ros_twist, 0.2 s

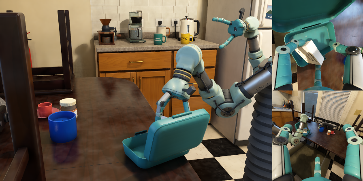R 417 -94 360, 28 96 -7, 90 -29 -34, 142, tips 0 -82 147, 71 41 147, -71 41 147. L 415 514 105, 8 51 -86, 14 85 51, 77, tips 0 44 147, 42 -22 147, -42 -23 147. Camera 55 1215 464, 54 -79 -30, -83 -56 0

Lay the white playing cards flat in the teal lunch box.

right_twist: {linear: {x: 0.000, y: 0.000, z: 0.000}, angular: {x: 0.00, y: 0.00, z: 0.00}}
right_gripper: {position: 0.142}
right_thumb: {thumb_x: 0.000, thumb_y: 0.000, thumb_z: 0.000}
right_index: {index_x: 0.000, index_y: 0.000, index_z: 0.000}
right_middle: {middle_x: 0.000, middle_y: 0.000, middle_z: 0.000}
left_twist: {linear: {x: 0.002, y: 0.001, z: -0.093}, angular: {x: 0.01, y: 0.04, z: 0.01}}
left_gripper: {position: 0.062}
left_thumb: {thumb_x: 0.000, thumb_y: 0.000, thumb_z: 0.000}
left_index: {index_x: -0.005, index_y: 0.000, index_z: -0.005}
left_middle: {middle_x: 0.005, middle_y: 0.000, middle_z: -0.005}
